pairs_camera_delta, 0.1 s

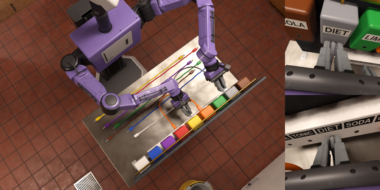R 262 102 1239, 53 73 43, -79 61 -7, 15. L 404 -38 1099, 50 75 43, -79 60 -12, 15. Base. Camera 1345, -1 -21 -98

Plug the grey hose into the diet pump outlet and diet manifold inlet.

R: position x=+2 y=+6 z=-4 rotation rx=-0.1 ry=+0.2 rz=+0.2 grip=-15 | L: position x=+3 y=+3 z=-3 rotation rx=-0.1 ry=+0.2 rz=+0.0 grip=-15 | base forward=+0 left=+0 turn_left=+0.0
